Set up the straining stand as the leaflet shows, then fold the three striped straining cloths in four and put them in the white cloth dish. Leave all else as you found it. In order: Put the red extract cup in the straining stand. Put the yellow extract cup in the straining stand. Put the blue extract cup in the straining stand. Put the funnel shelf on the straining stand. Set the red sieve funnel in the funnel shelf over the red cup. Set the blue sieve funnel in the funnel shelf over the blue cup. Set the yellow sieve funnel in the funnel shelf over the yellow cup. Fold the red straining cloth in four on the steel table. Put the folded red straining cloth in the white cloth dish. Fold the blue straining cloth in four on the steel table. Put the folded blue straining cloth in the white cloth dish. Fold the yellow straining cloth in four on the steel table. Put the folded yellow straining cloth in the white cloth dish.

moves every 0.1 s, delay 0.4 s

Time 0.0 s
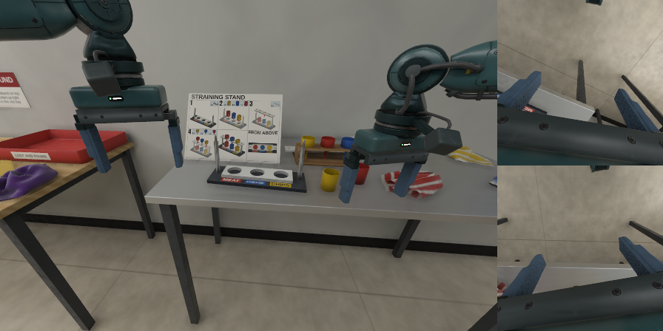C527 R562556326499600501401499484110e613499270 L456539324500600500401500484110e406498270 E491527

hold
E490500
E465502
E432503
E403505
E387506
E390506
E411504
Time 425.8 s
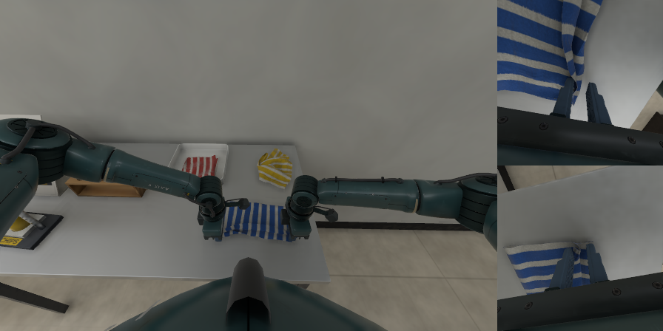C543 R536644323500600500501500400020e602565296 L478644322500600499500499400020e418547308 E500543

R500498509498500500497 L495498510498500500497
R500501509 L495501510499500500500
R500502507499500500497 L496502508499500500497
R500502505 L497502506
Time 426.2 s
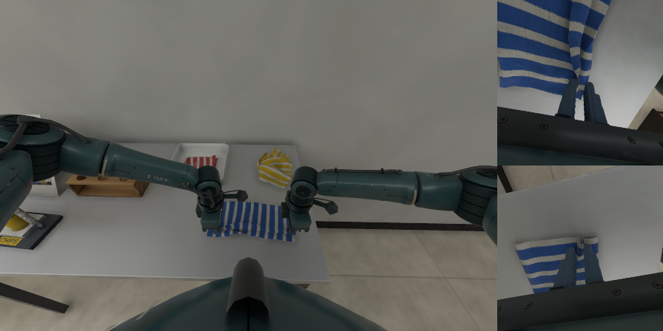C543 R536640326500600496501496400012e601562297 L477640325500600496500496400012e417545307 E500543

hold
hold
hold
hold
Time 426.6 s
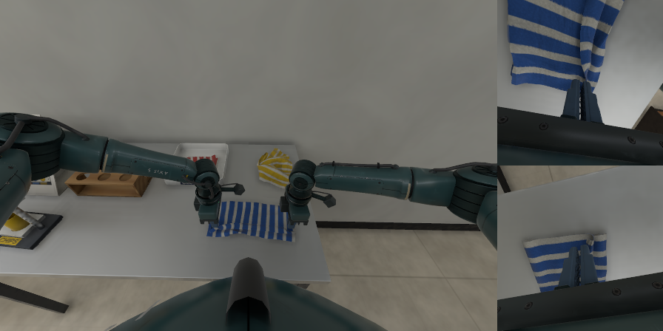C543 R536640329500600493501493400001e599562299 L475640329500600493500493400000e417545307 E500543

R500502500 L500502500
R500504500 L500504501
R500506500 L500506501
R500507501 L500507500
R500507501 L500508500
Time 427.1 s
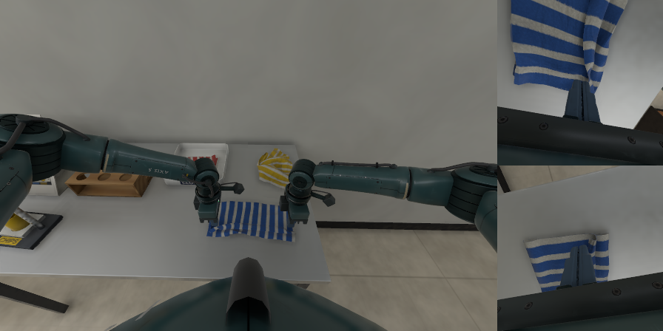C543 R536640330500600493501493400001e599562299 L474641330500600493500493400000e417545307 E500543

R500507500 L500507501
R500505499 L500506501
R500504499 L500504500
hold
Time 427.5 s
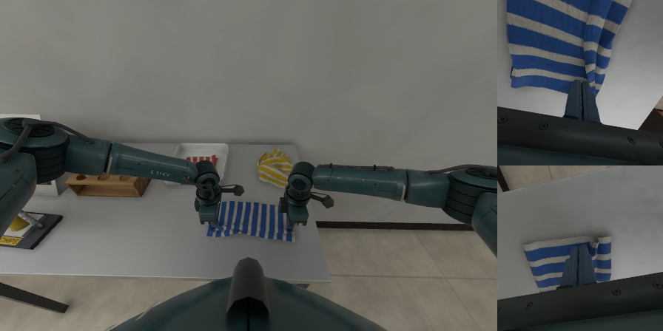C543 R536643330500600493501493400001e598564299 L474643330500600493500493400000e417547307 E500543

hold
R501502499500500500506 L500501499500500500507
R501501498500500500508 L500502498500500500509
R501501497 L500501498
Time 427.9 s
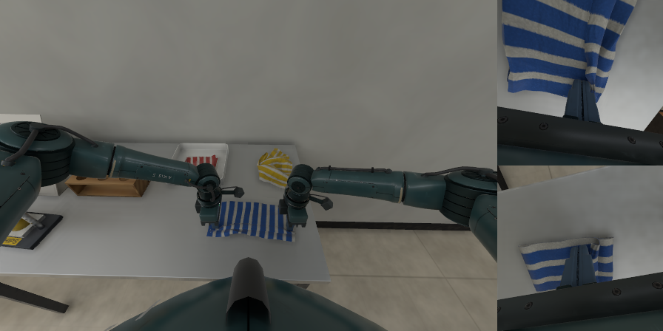C543 R536645330500600493501493400001e598565299 L474645330500600493500493400000e418548308 E500543

R500502498500500500506 L499502498500500500504
R500501497 L499502497
R500501497500500500505 L499501497500500500505
R500501497 L500501497
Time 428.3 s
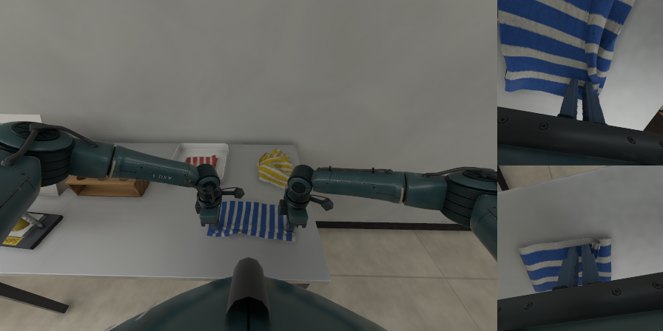C543 R536645330500600494501494400008e598565299 L474646330500600493500493400009e418548308 E500543

R500501497500500500505 L500502497500500500505
R500501497 L500501497
R500501497500500500505 L499501497500500500505
R500501497 L499501497
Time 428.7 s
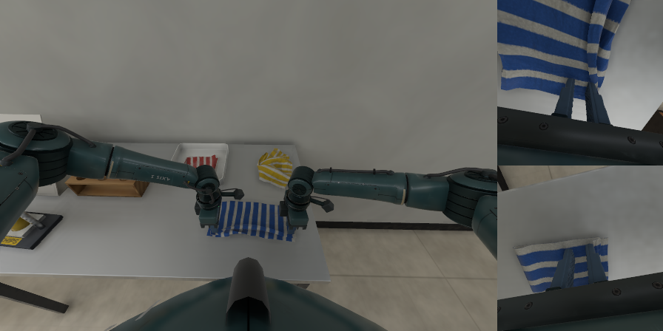C543 R536645329500600494501494400018e599565298 L474645329500600494500494400018e418548308 E500543

R500501497500500500505 L500502497500499500505
R500501497 L500501497
R501501497500500500505 L500501497501500500505
R501501497 L500502497
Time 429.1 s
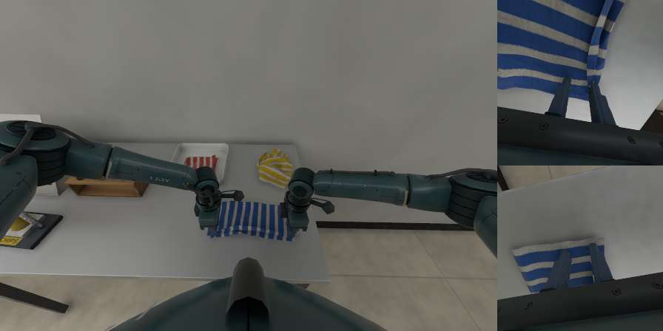C543 R536645327500600495501495400028e599565298 L474645327500600494500494400028e417548307 E500543

R500501497500500500505 L500501497500500500505
R500501497 L500501497
R500501497501500500505 L500501498500500500505
R500501497 L500501497
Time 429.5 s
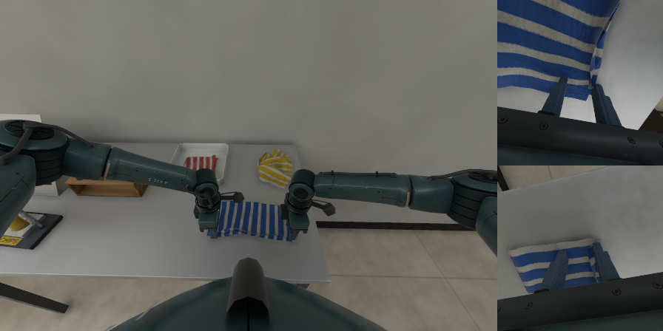C543 R536645326500600495501495400038e600565297 L474645326500600496500496400038e417547307 E500543

R500501498500500500504 L500501497
R500501498 L499501498500500500500
R500501498
R500501498 L500501500500500500500
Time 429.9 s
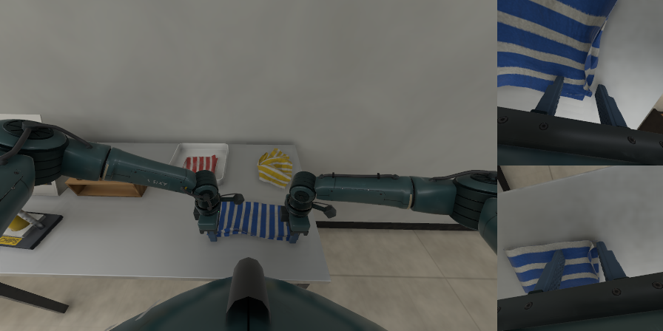C543 R536645325500600496501496400048e601565297 L474645325500600496500496400048e416547307 E500543

hold
hold
R500496500 L500496500
R500491501 L500490500500501500503
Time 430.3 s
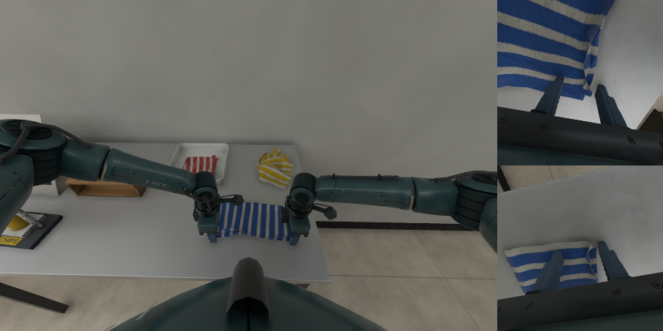C543 R536645324500600497501497400053e601565297 L474645324500600497500497400048e416547307 E500543

R499486504500498500500 L501485501500503500500
R498485505500495500500 L502484501501506500500
R497488508500490501500 L504487499502511500500
R497491511500486501503 L505490498502515500500
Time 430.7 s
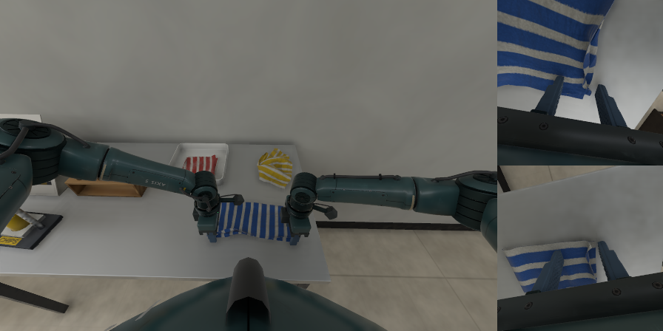C543 R536644323500600496501496400052e601565296 L474644324500600496500496400048e416547307 E500543

R497492512500485500500e495491506 L506492498502518500500
R496493511500485500500e493491507 L506493499503518500504
R496493511500485501500 L506493498503518500500
R496493511500485501500 L506493497502518500505
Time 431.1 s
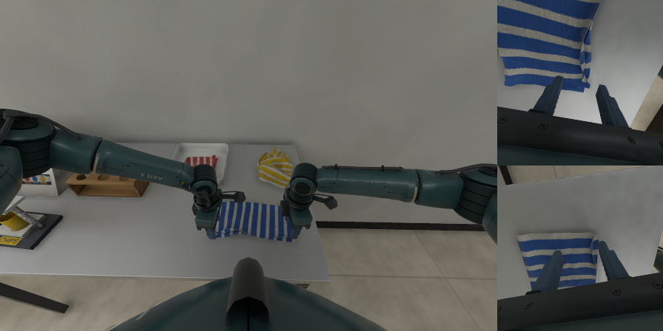C543 R535638327500600496512497401052e601562298 L475638324499600499487499401051e415543307 E500543

R496492512501485500500 L506493498502518501500
R495493512500485500500 L507493499502518501500
R493495512500484501500 L508495499502517501500e509491503
R491497512500484501500 L510497499503517501500e512493504
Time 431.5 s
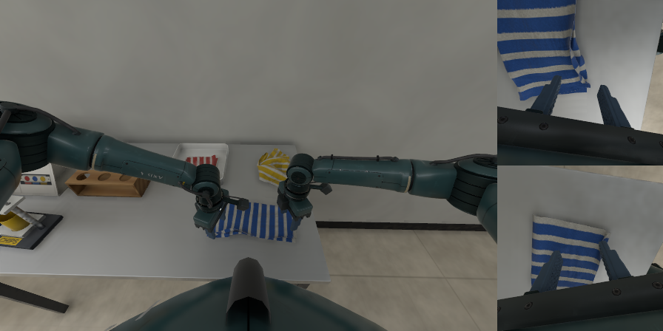C543 R534635331500600496535497406055e598559300 L478635323500600503460502408056e416540307 E500543

R489498513500484501500 L511498499503518501500
R488499513500483501500 L511499499502518502500
R488499512500483501500 L511499500502517502500
R489498512500484501500 L511498501503518502500
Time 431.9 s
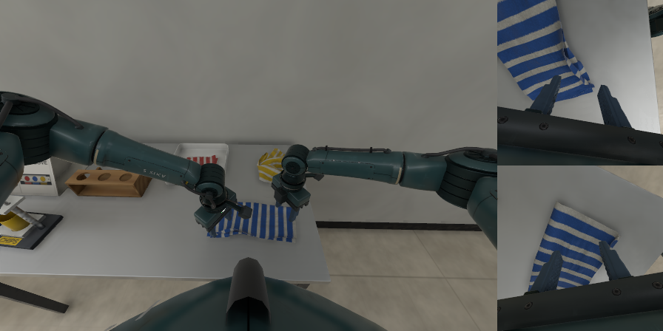C543 R531632337500600496556497417055e595558303 L481632323499600506437504422056e419537308 E500543

R489498512500484501500 L511498500503518502500
R489499513500484501500 L511499500502517502500
R489499513500483500500 L512499500502517502500
R488499512500483500500 L512499500502517502500
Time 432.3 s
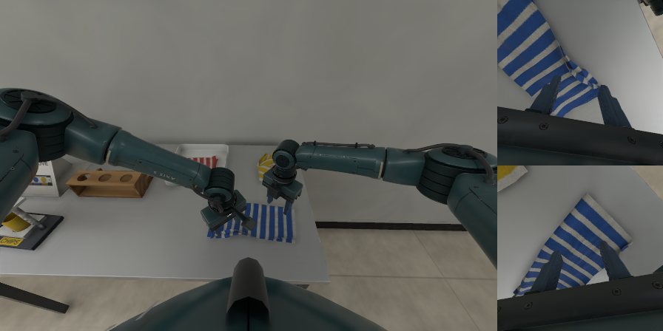C543 R526632342500600496576497435055e588558305 L486633323499599510418505443056e424537310 E500543

R485500510500484501500 L514500502503518502500
R483502508500485501500 L516502504503517502500
R481504505500485501500 L517504506502516502500
R480505503500487501500 L517505507502515501500
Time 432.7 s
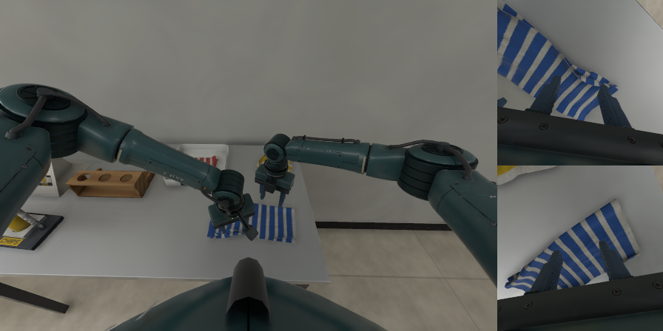C543 R521632348500600495590498456055e581558308 L492632323499599514406504467056e429536311 E500543

R482504502500489501500 L516504506502512501500
R485503502501491501500 L513503505502510501500
R489503501501494501500 L510502504502507501500
R492502501500496500500 L507502503502505500500
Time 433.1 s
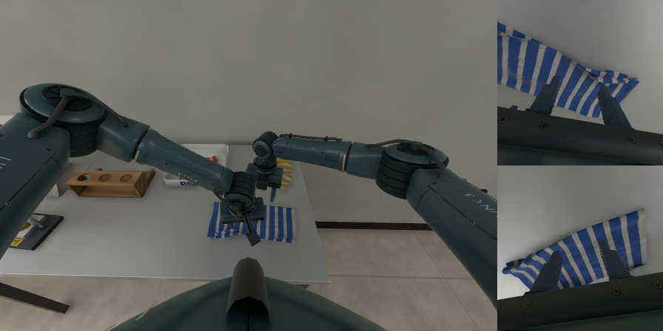C543 R513633351500600494598499478055e573559310 L498633325500598518400501493056e436536312 E500543

R496501501500497500500 L503501502501503500500
hold
hold
hold
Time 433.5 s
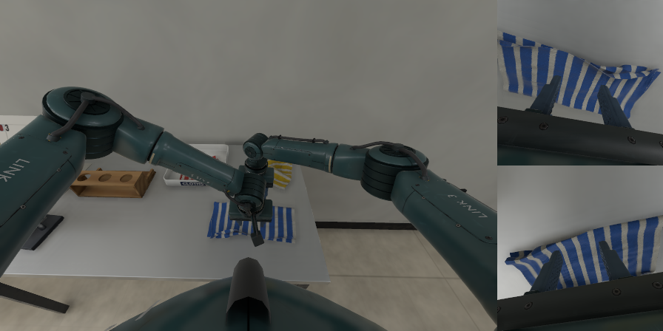C543 R507634351499600495600500490055e566561310 L504634327501598520400500507056e441538313 E500543

R500503500 L500504500
R500507499 L500508500500499500500
R500512499500499500500 L501512499
R500515499 L501514499500499500500
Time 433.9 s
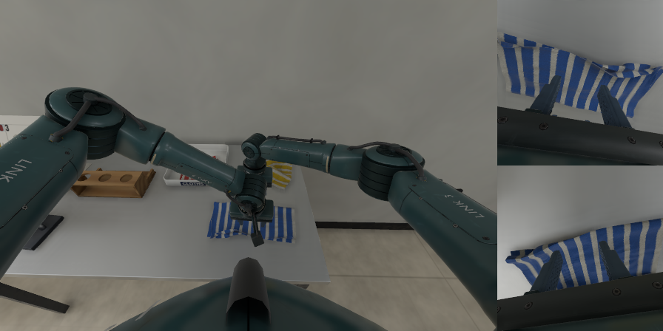C543 R506635352499600495600500492055e565561310 L504635327502598521400500509056e442538313 E500543

R500516499 L501515499
R500516500 L501516499
R500513500 L500514500
R500511500 L500512500
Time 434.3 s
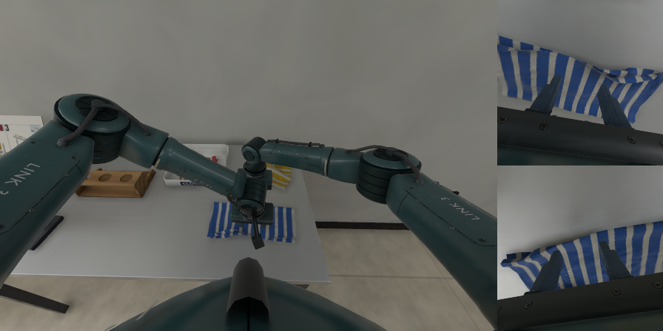C543 R507638351500600495600500493055e564563310 L505639327501598521400500508056e443540313 E500543

R500508500500499500500 L500508500
R500505500 L500506500
R500503500
hold
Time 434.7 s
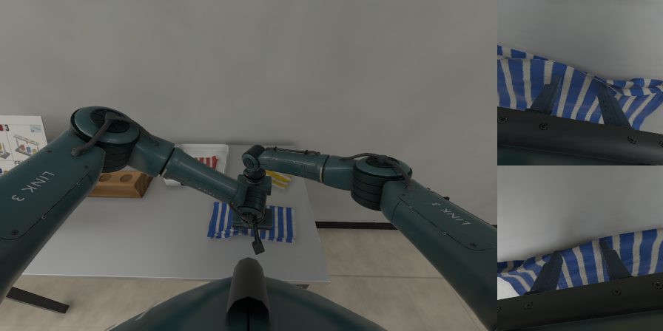C543 R506645351499600495600500493055e562566309 L505645327501598521400500507056e444545313 E500543

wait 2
R500502500500500500495 L499504500499500500495
L499503500
hold
L500503500
